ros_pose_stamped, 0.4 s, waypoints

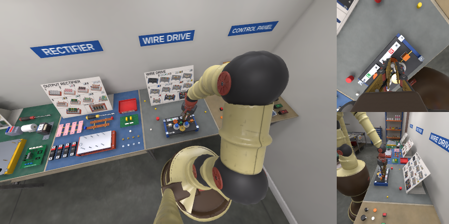R 406 -51 955, 0 0 -100, -71 -70 0, 12. Base. Camera 41 176 1730, 50 -12 -86, -23 -97 0
pose: {position: {x: 0.4062, y: -0.0507, z: 0.9549}, orientation: {x: -0.922, y: 0.387, z: 0.000, w: 0.000}}
gripper: {position: 0.0123}
base: {forward: 0.0000, left: 0.0000, turn_left: 0.000}

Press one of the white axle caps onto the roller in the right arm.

pose: {position: {x: 0.4071, y: -0.0495, z: 0.9440}, orientation: {x: -0.922, y: 0.387, z: 0.000, w: 0.001}}
gripper: {position: 0.0065}
base: {forward: 0.0001, left: 0.0000, turn_left: 0.000}
